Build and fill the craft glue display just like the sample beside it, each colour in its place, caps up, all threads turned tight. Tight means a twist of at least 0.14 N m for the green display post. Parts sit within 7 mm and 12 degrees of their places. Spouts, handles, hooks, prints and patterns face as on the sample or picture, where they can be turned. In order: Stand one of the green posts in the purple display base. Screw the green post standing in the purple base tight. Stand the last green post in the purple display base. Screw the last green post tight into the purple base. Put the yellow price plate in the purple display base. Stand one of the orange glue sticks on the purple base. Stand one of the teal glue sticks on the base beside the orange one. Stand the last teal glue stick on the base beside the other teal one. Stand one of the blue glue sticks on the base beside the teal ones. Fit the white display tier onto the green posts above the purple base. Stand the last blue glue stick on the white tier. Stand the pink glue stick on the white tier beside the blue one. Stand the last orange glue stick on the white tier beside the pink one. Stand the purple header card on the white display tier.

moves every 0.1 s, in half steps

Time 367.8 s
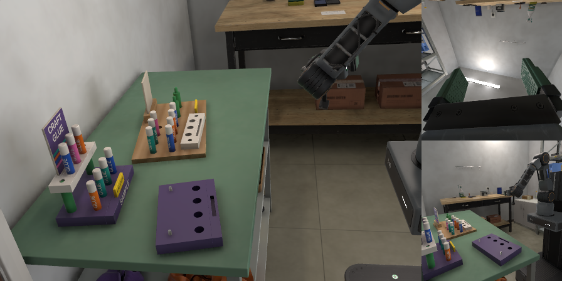C529 R578608537548508588413517546094e614544483

hold
B501500498
B502500492
B504500482
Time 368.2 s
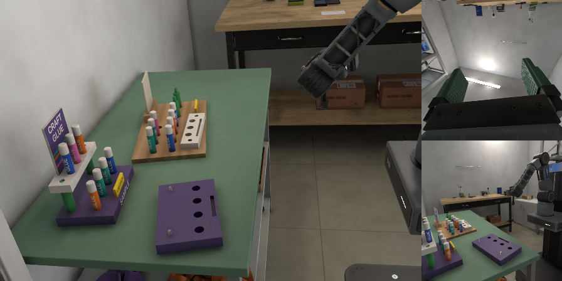C529 R579608538549508587413517547094e614544484

B506500472
R500500502 B508500464
B509500457
B511499449
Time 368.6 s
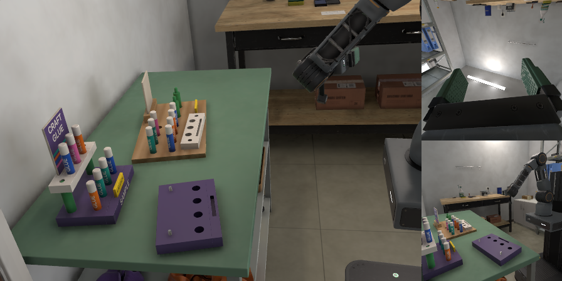C529 R583608546558508581419517557094e612544488

B513499443
B514499437
B515499433
B516499427
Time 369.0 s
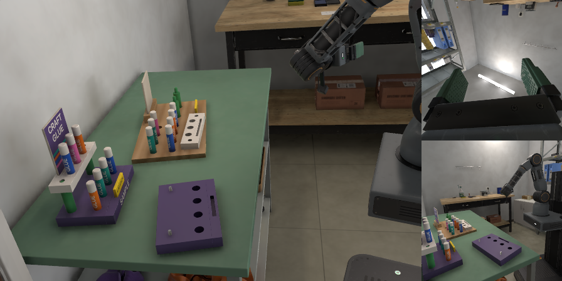C529 R591608560573508568432517571094e608544496

R500500502 B518499423
B518499419
B518498418
B519498417
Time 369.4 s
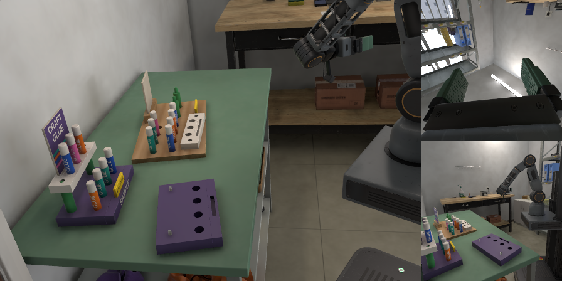C529 R605608573587508548451517586094e607544507

B519498417
B519498418
B518498420
B517498423
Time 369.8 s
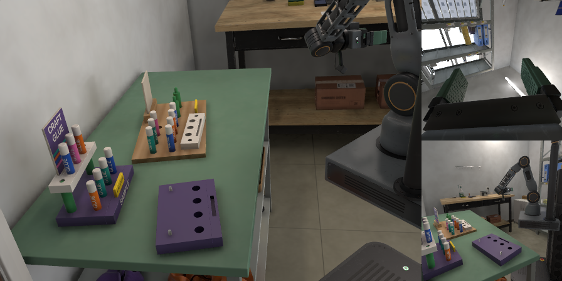C529 R622608584596508526473517595094e607544519

B517498426
B516499431
B515499436
B513499441
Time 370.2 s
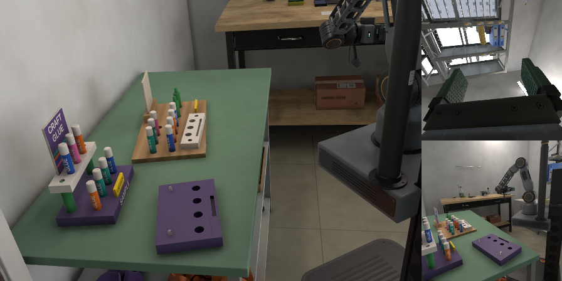C529 R638608589600508506493517598094e610544529

B512499447
B510499455
B508499462
R498500500 B506499470
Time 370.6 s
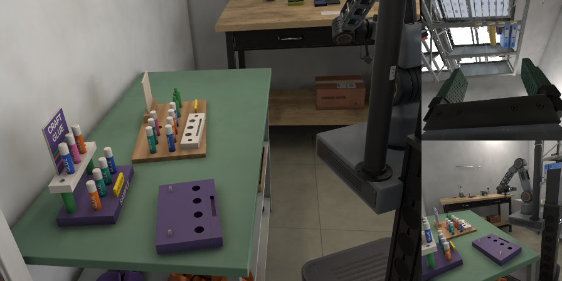C529 R648608590599508493506517598094e613544535

B505499479
B503499488
hold
R500500498 B501499505
